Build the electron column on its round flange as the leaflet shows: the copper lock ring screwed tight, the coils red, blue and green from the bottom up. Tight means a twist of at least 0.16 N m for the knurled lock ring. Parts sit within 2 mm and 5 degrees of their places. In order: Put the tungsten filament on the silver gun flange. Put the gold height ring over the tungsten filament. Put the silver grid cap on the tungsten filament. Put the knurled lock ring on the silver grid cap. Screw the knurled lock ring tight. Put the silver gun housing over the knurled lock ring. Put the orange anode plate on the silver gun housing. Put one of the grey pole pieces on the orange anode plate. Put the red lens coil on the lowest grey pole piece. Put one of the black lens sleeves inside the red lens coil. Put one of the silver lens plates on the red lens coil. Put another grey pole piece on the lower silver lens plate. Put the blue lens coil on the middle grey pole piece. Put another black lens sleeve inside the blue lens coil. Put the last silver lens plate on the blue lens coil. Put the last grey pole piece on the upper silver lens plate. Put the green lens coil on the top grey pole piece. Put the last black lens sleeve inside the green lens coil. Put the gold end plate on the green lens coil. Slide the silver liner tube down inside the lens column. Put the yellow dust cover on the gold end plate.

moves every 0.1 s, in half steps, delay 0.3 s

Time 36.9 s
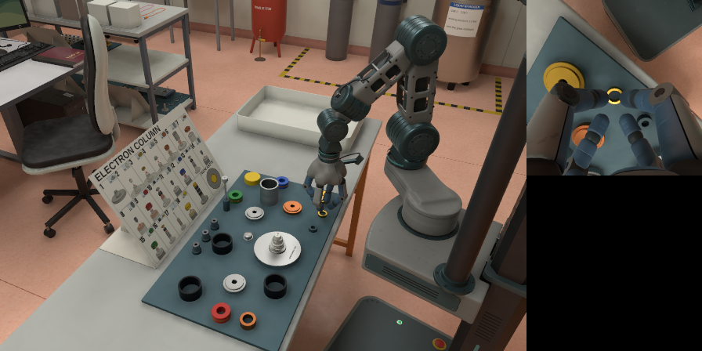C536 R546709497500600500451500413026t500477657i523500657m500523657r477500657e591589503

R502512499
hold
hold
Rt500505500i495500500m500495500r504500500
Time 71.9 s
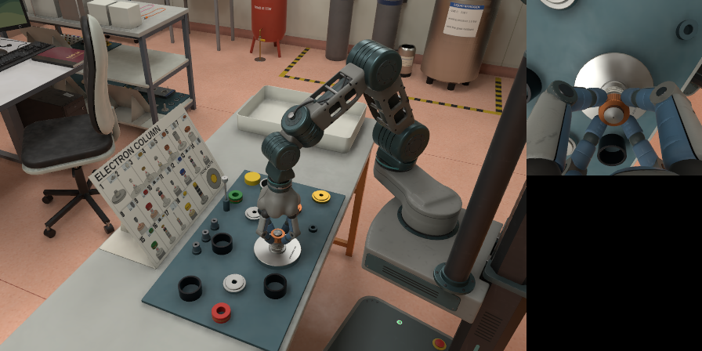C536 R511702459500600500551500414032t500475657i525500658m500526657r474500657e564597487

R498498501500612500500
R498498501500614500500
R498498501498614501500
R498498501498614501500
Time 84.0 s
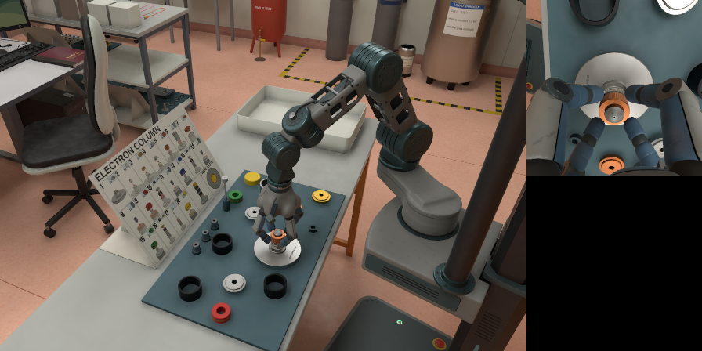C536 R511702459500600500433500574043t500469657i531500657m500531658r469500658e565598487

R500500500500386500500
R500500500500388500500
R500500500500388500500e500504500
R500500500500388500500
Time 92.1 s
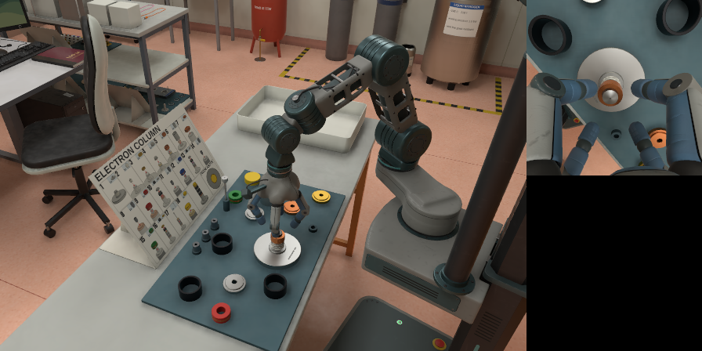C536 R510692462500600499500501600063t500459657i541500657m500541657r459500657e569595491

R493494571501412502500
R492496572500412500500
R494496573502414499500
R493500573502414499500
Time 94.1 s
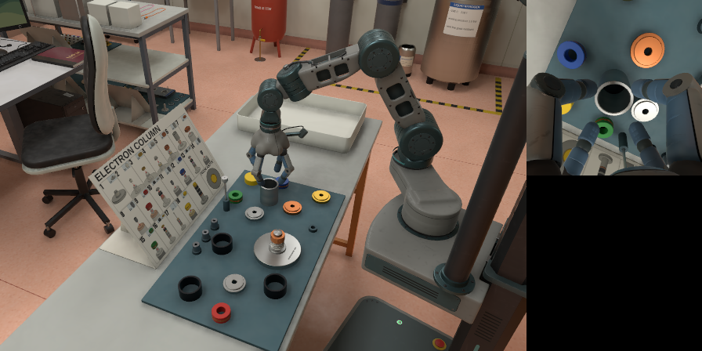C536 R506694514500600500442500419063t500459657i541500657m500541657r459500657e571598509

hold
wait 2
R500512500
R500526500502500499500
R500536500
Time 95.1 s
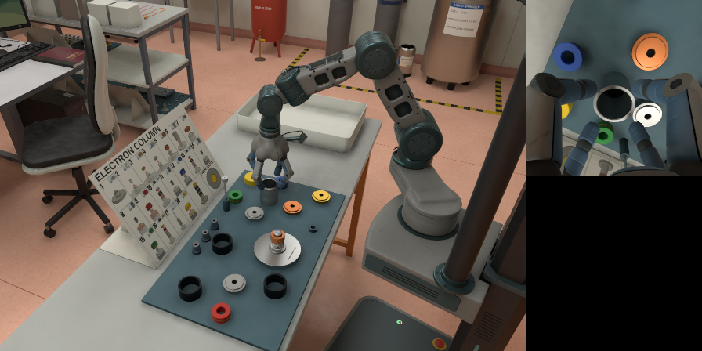C536 R506700514500600500442501419063t500459657i541500657m500541657r459500657e568600509

R500504500t500499500i499500500r499500500
Rt500504499i493500498m500492498r506500499
Rt500509497i486500495m500484495r514500496
Rt500512496i481500493m500480493r519500494
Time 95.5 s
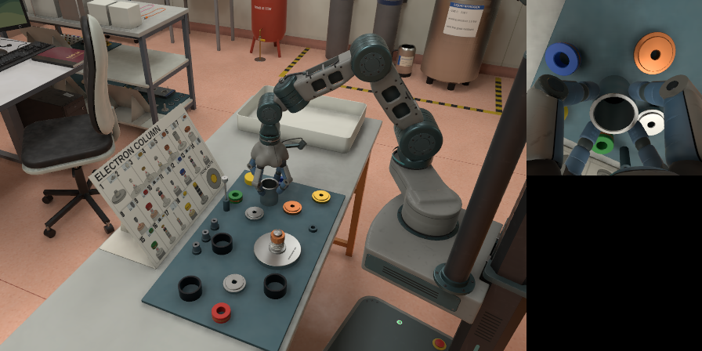C536 R506704514500600500442500419056t500463657i537500658m500538658r462500657e567601509

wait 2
R499488498
R501472493
R502456474
R506448450
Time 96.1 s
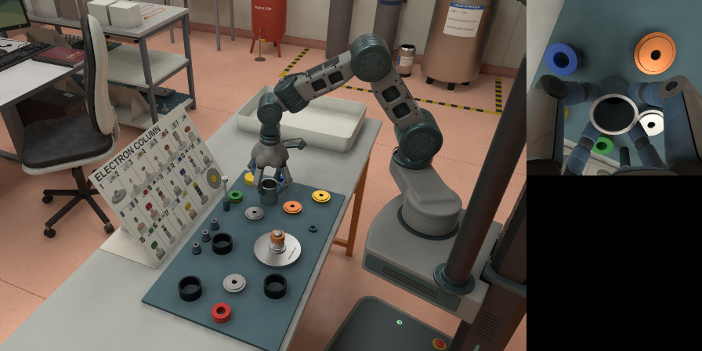C536 R506704514500600500442501419053t500464657i535500657m500536657r464500657e567601509

R506444427
R506444416
R510448410
R511452407
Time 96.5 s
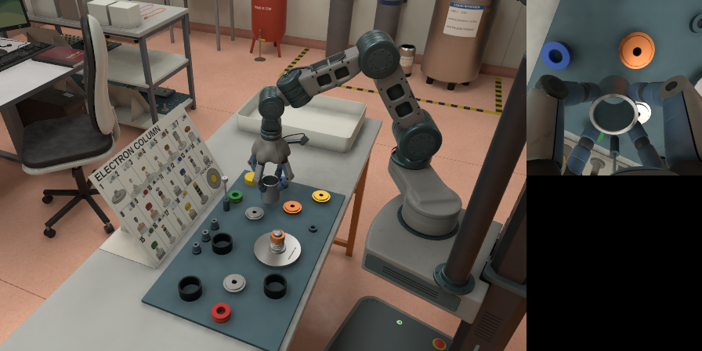C536 R507694505500600501442500419053t500464657i535500657m500536657r464500657e571597505

R509456403
R508460402
R510466401
R511470402
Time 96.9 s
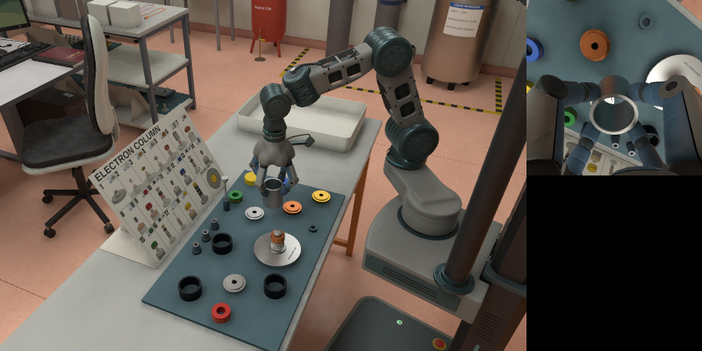C536 R509685486500600501442501419053t500464657i535500657m500536657r464500657e575593499

R508482410
R506494425
R506510450
R502518474
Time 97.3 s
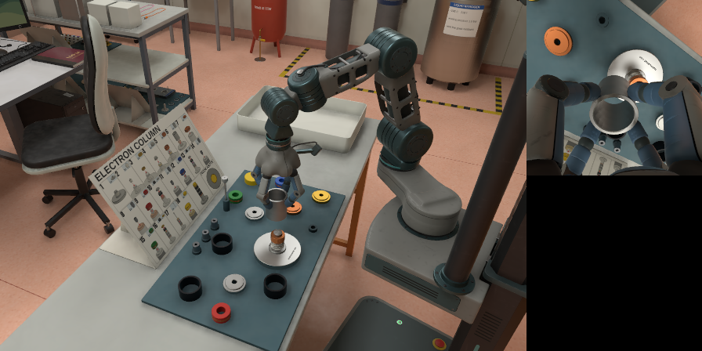C536 R510679466500600501442501419053t500464657i535500657m500536657r464500657e573592493

R502514490
R501504497
hold
hold
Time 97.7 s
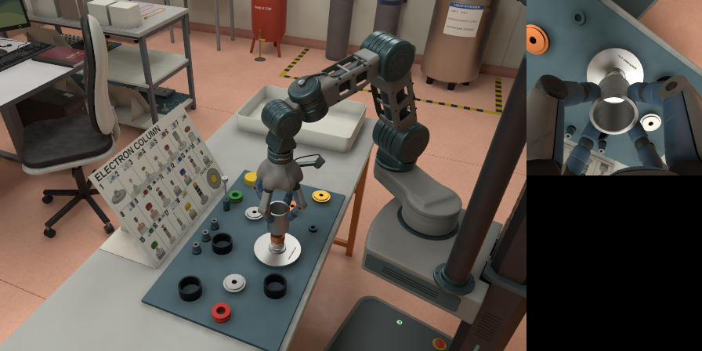C536 R511682458500600501442501419053t500464657i535500657m500536657r464500657e571593490

hold
R501506502
R499518503498498501500e497510499
R500530500
R500536500
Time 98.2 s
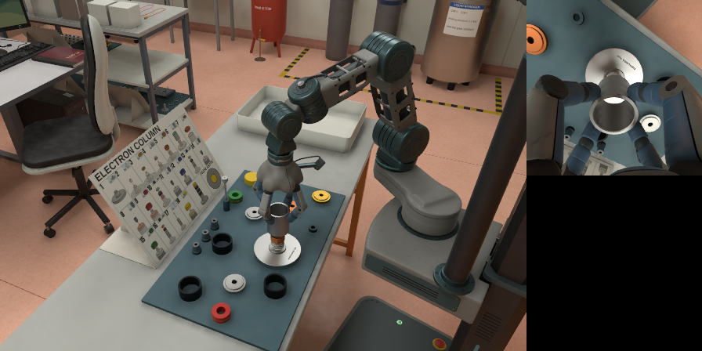C536 R511682458500600500442500419053t500464657i535500657m500536657r464500657e571593490

R500542500
R500546500
R503542501
R500534500
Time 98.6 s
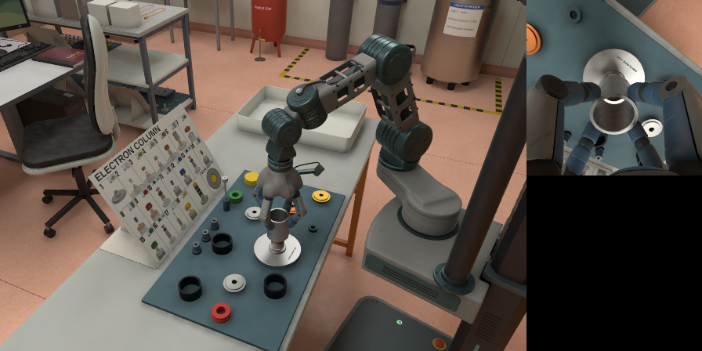C536 R511689458500600500442500418053t500464657i535500657m500536657r464500657e569596489

R501526502
R501518502
hold
R500500500
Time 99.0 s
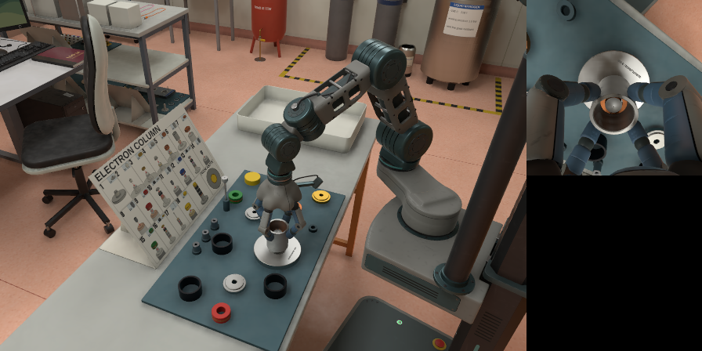C536 R511698458500600500442500418053t500464657i535500657m500536657r464500657e566597488

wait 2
R500502500t500505498i491500497m500491497r509500497
Rt500499500i501500500m500499500r501500500
Rt500498500i502500500m500502500r498500500
Rt500496500i504500500m500504500r496500500
hold
Ri504500500m500503500
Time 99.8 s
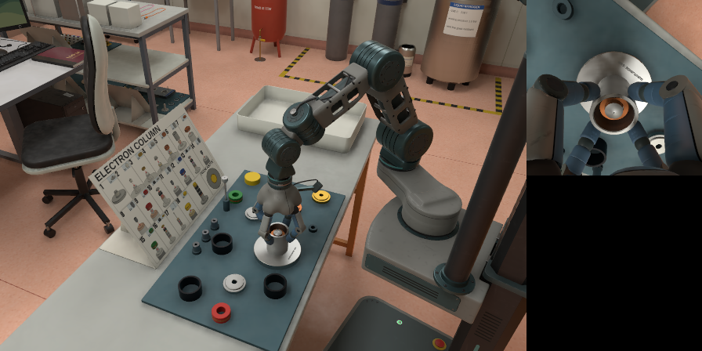C536 R511700459500600500442500418056t500463657i537500657m500537658r462500657e566598487

Rt500499500m500502500
Rt500499501r499500500
R500490500t500499501m500501500
R500472500r499500500
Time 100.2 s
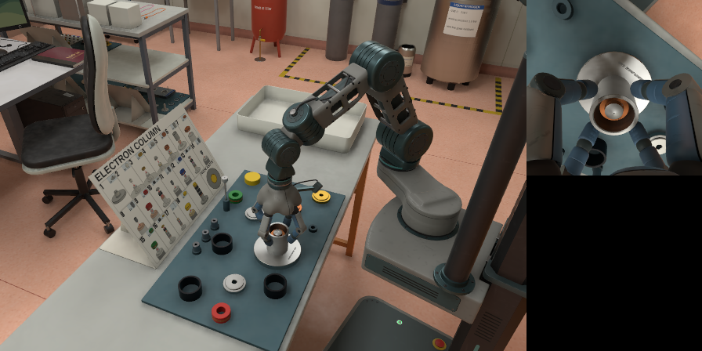C536 R511700459500600500442500418062t500460657i541500657m500541657r459500657e566598487

R501456506t500499500
R504450516
R511458539t500501500i499500500m500499500r501500500
R520474570t500501500
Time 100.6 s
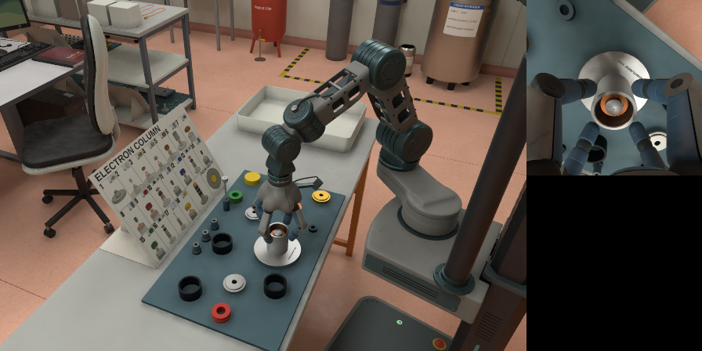C536 R511695459500600500442500418064t500458658i542500657m500542657r458500657e568596489

R525494593
R529510604
R529524604
R530532603
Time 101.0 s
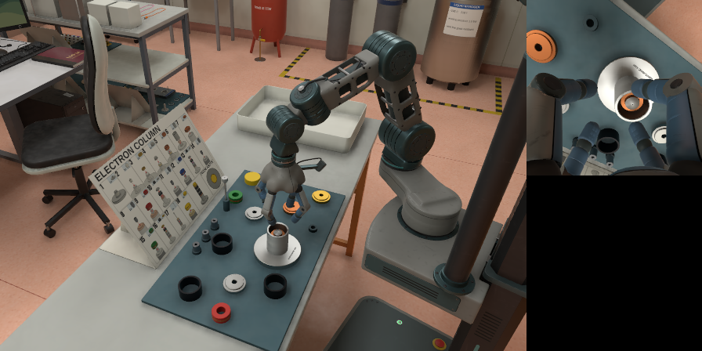C536 R515689472500600500442499418063t500459657i541500657m500541657r459500657e576593495

R528542598
R525552588
R519554567
R511548539
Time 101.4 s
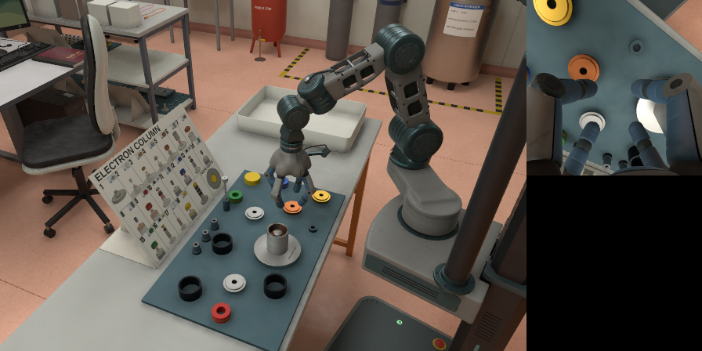C536 R521696493500600499443499418063t500459657i541500657m500541657r459500657e582593502

R505534518
hold
R501504502
hold
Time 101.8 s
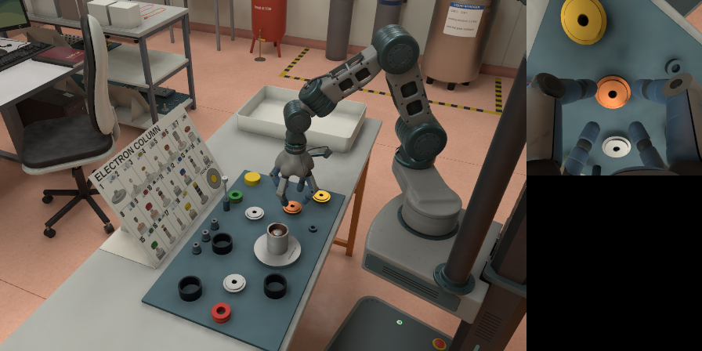C536 R524706503500600499443500418063t500459657i541500657m500541657r459500657e579595505

hold
R499512498
R501526497
R501536497
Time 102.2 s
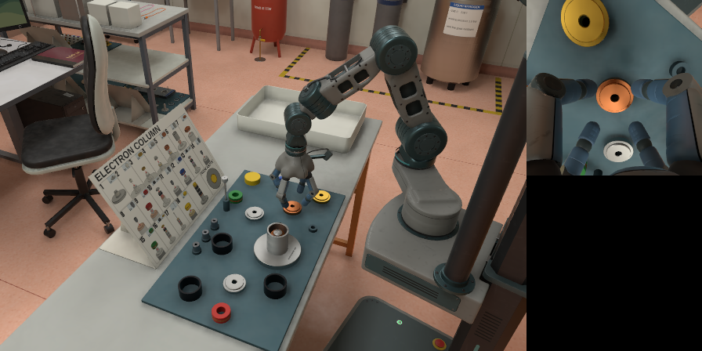C536 R524706503500600500442500418063t500459657i541500657m500541657r459500657e579595505

R500538500t500505500i495500500m500495500r504500500
R500532500
R500524500t500505500i495500500m500495500r504500500
Rt500505500i495500500m500495500r504500500
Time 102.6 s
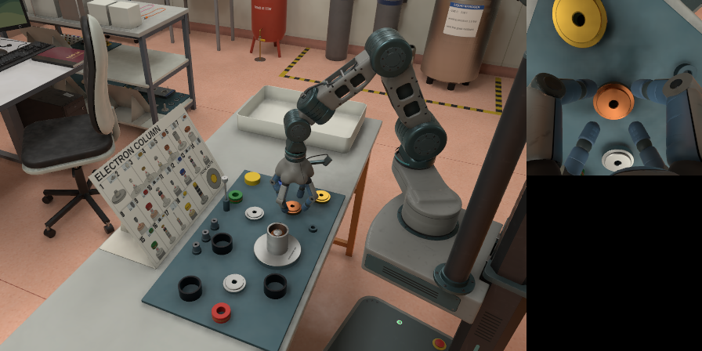C536 R524713503500600500442500418061t500460658i540500657m500540657r460500657e575597505

R500504500t500501500i499500500m500499500r504500500
Rt500503499i495500499m500495499r504500499
Rt500508497i488500496m500488496r511500496
Rt500513495i481500493m500481493r517500493
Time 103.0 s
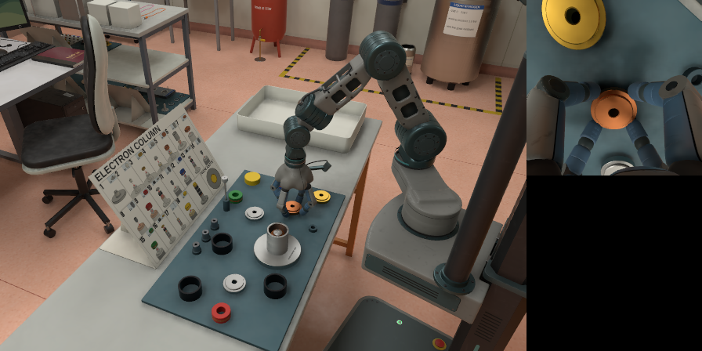C536 R524716503500600500442500418052t500464658i535500658m500535658r464500657e573598505

Rr518500494
Rr517500494
R500492500m500482493
R499476498
R496452488i482500493
R493430472e537486490
R486420451e533488485
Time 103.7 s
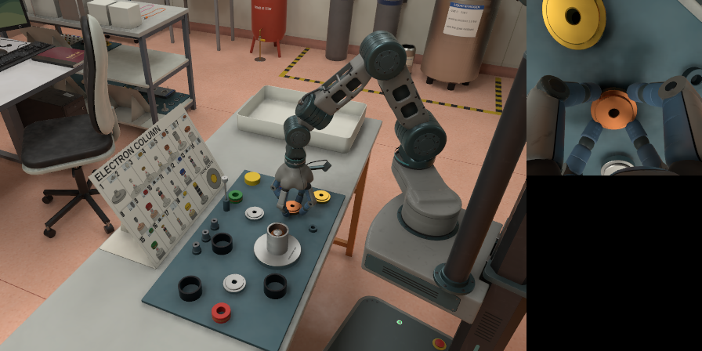C536 R524714503500600500442500418051t500465657i535500657m500535657r465500657e574597505

R481422431
R475432416
R473444408
R473452404
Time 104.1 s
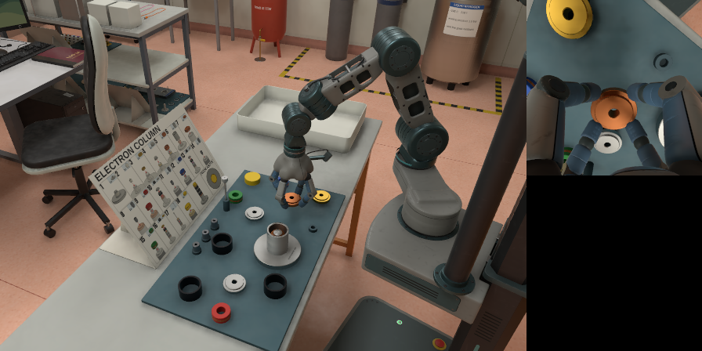C536 R521699494500600500442500418051t500465657i534500657m500535657r465500657e581594502

R471462400
R472476402
R474492410
R481508431500500500500
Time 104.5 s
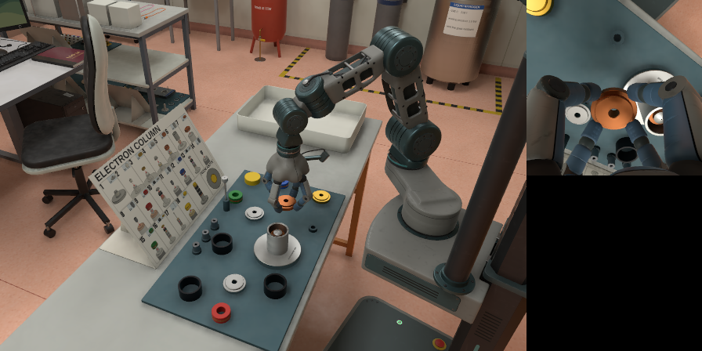C536 R515689474500600500442500418051t500465657i534500657m500535657r465500657e577593496

R488522459
R495522482
R500512496
hold
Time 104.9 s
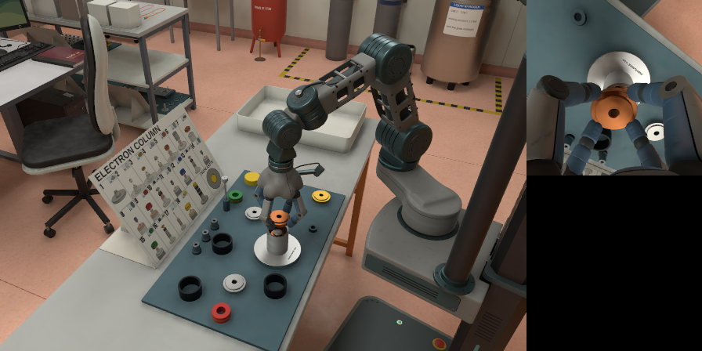C536 R511691459500600501442501418051t500465657i534500657m500535657r465500657e569595489

R501498502
hold
R500498500
R500506500
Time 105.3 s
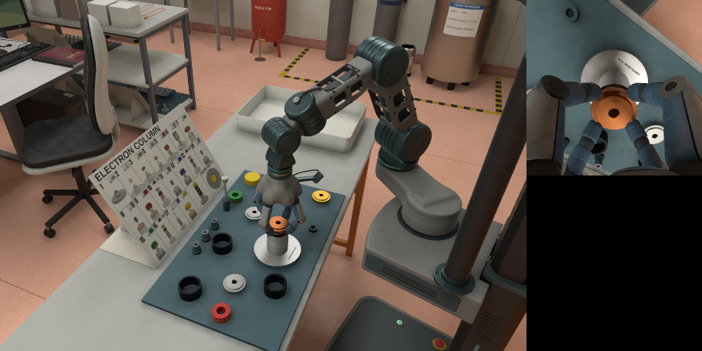C536 R511692459500600500442500418051t500465657i534500657m500535657r465500657e568595489

R500512500
R500514500
R500512500
hold
hold
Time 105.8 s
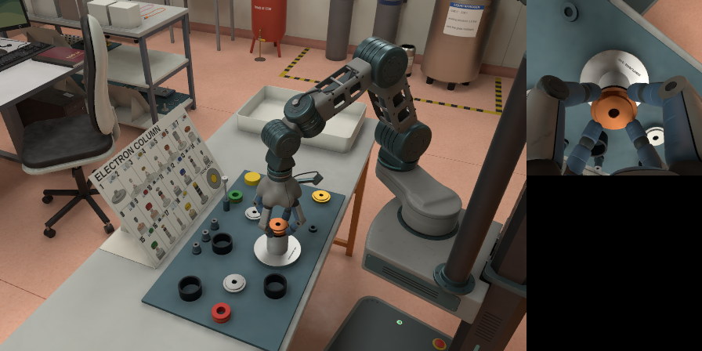C536 R511695459500600500442500418051t500465657i534500657m500535657r465500657e567596488

hold
R500502500t500509497i486500495m500486495r513500495
Rt500503500i495500499m500495499r504500499
Rt500499500i501500500m500501500r499500500
Rt500497500i503500500m500503500r497500500
Rt500496500i504500500m500504500r496500500
Rt500497500
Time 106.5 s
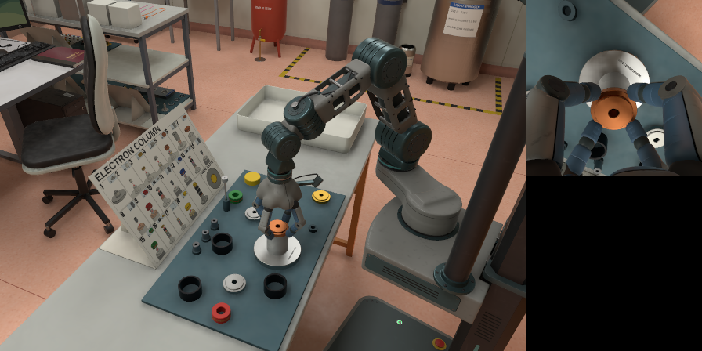C536 R511695459500600500442500418053t500464657i535500657m500536657r464500657e567596488

Ri503500500m500503500
Rt500499500
R500496500500502500500t500499500r499500500
R500484500500506500500i501500500m500501500
R498468501500512500500t500506500i494500500m500494500r505500500
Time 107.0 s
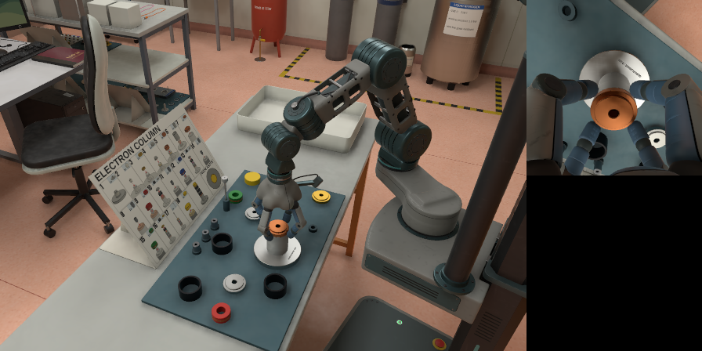C536 R511696459500600500442500418061t500460657i540500657m500540657r460500657e567596488

R491458505500516500500t500512500i488500500m500488500r511500500
R480458513500516500500t500512500i488500500m500488500r511500500
R455470525500516500500t500512500i488500500m500488500r511500500
R433482536500514500500t500505500i495500500m500495500r504500500e462520506
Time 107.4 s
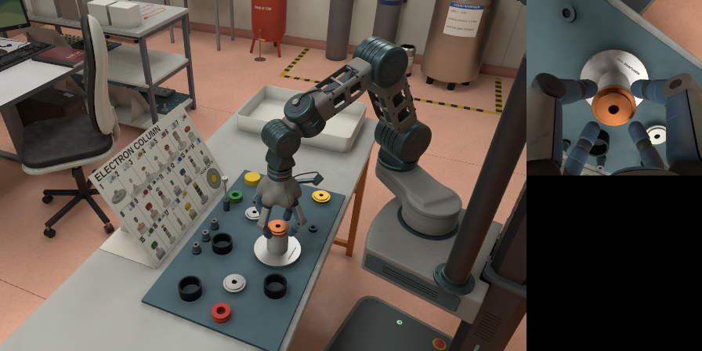C536 R510691459500600500438500422056t500463657i538500657m500538658r462500657e568595489

R419498544500514500500t500504500i495500500m500495500r504500500
R413510549500516500500t500501500i499500500m500499500
R412518547500516500500t500504499i494500498m500494498r505500499
R411526546500516500500t500501500i499500500m500499500r503500500
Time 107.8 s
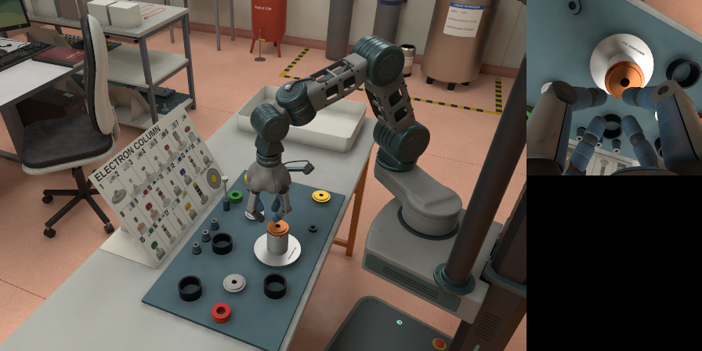C536 R500686465500600500429500429031t500475658i526500658m500526658r473500657e562598490

R415532546501514502500t500503499i495500498m500495498r504500499
R417538545501514502500t500499501i501500501m500501501r501500501
R424546541501516502500
R434550534501516502500
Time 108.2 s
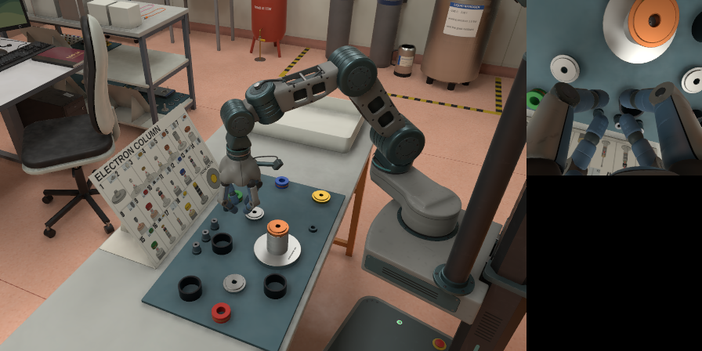C536 R482690475501600500422501438025t500478657i522500657m500522657r477500657e547605491

R457548522501512502500t500499500e464540505
R479538511502508504500
R495522503
R499508498499502503500
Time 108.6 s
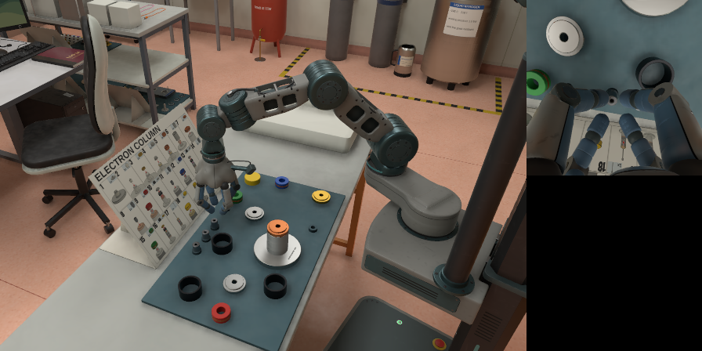C536 R467699483501600500415501447026t500477658i523500658m500523658r477500658e534614492

hold
hold
hold
R500514500
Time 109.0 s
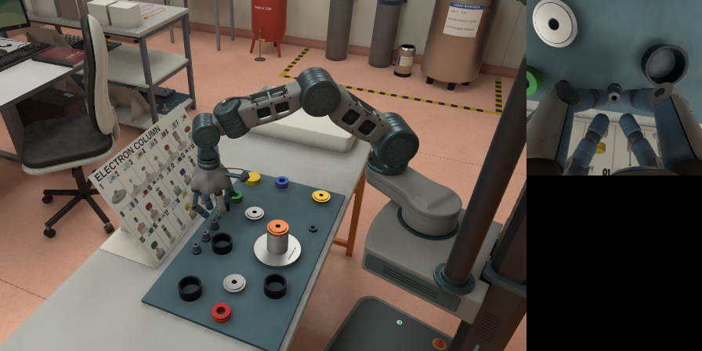C536 R466703483500600500414500449027t500477658i523500658m500523658r477500658e534616492

R500528500
R500538500
R500538500t500506500i495500500m500495500r506500500
R503532501
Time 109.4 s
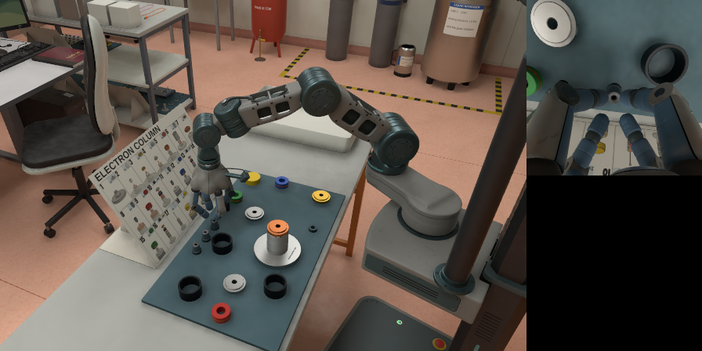C536 R466705483500600500414500449027t500477658i523500658m500523658r477500658e533617492

R501524502t500506500i494500500m500494500r506500500
R500512500t500506500i494500500m500494500r506500500
Rt500502499i498500499m500498499r502500499
Rt500505497i493500496m500493496r508500496
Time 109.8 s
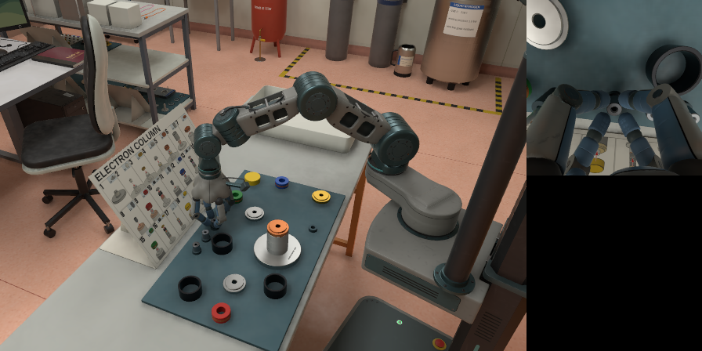C536 R466712484500600500414500449018t500482658i519500658m500519658r482500658e532619492

Rt500508494i487500492m500487492r513500492
Rt500510494i484500491m500484491r516500491
Rt500509495i485500492m500485492r515500492
Rt500509496
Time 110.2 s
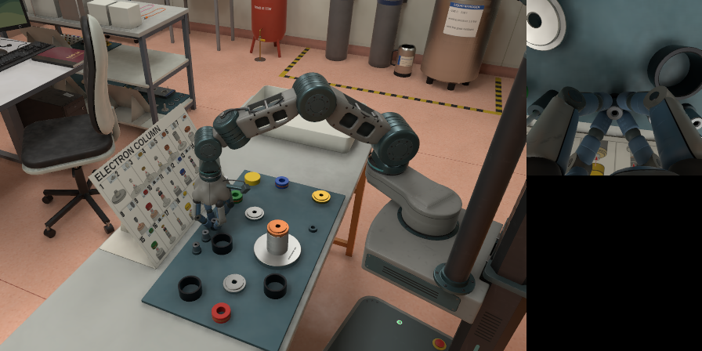C536 R466713484500600500414500449015t500484657i517500657m500517658r484500658e532620492

R500492500
R500478500
R509460495
R523442488
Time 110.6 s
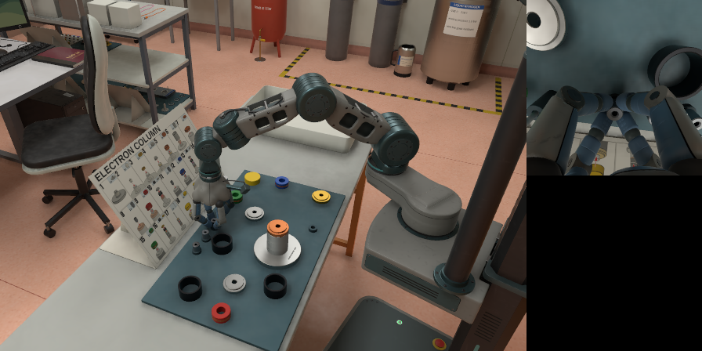C536 R466713484500600500414500449013t500484657i517500657m500517657r484500657e532619492

R543434478
R558434468
R570440462
R577444458501500497500
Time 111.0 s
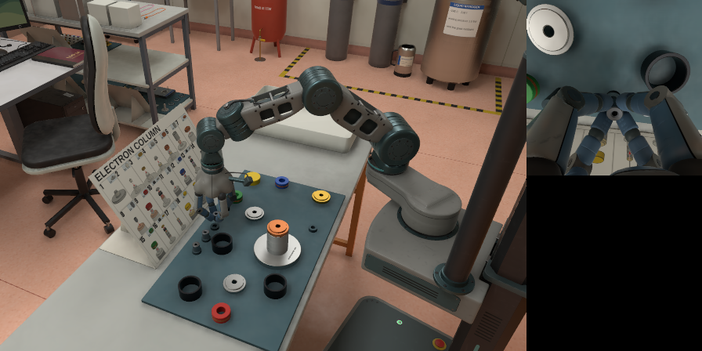C536 R470702481499600500414499449013t500484657i517500657m500517657r484500657e538613492

R581450456
R581454456
R583460455
R587466455e569474503
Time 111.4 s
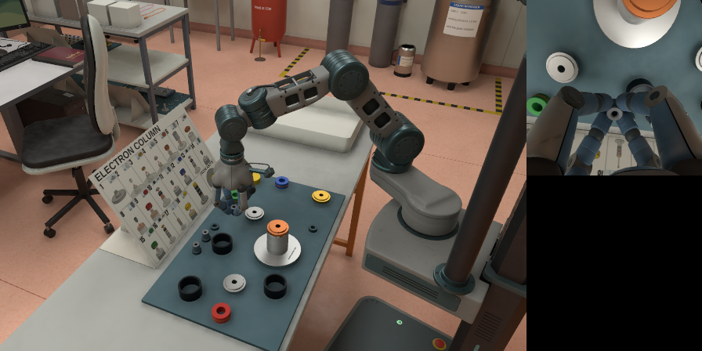C536 R485691473499600500414500449013t500484657i517500657m500517657r484500657e552602490

R583478455
R575490462
R554504470
R531518482
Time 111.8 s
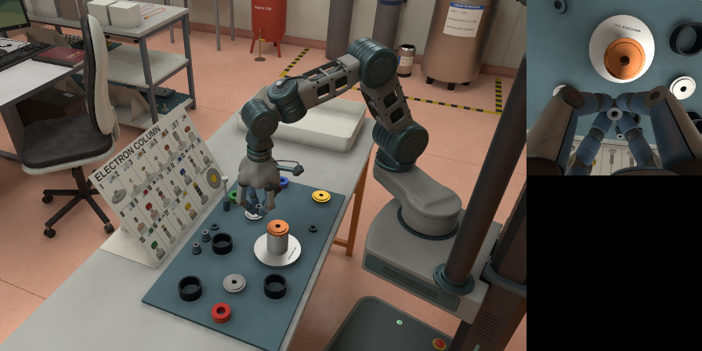C536 R503684463499600500414500449013t500484657i517500657m500517657r484500657e566596490

R514520493
R505512497
hold
R500500500
